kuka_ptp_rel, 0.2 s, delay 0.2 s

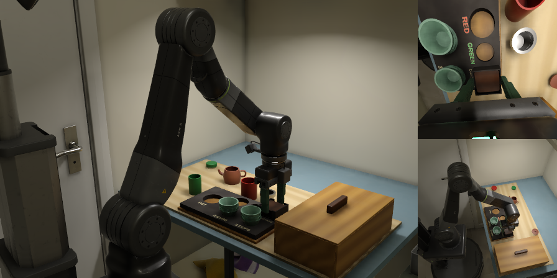R joints -9 31 99 0 51 -89, 489 3 63, 0 0 -100, 99 15 0, 61. Torso joints 397. Base. Camera -339 -805 641, 57 76 -32, 79 -61 -3

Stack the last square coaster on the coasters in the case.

PTP_REL {A1 -0.60, A2 -2.15, A3 -0.91, A4 0.00, A5 3.12, A6 0.85}
GRIP(68.1)
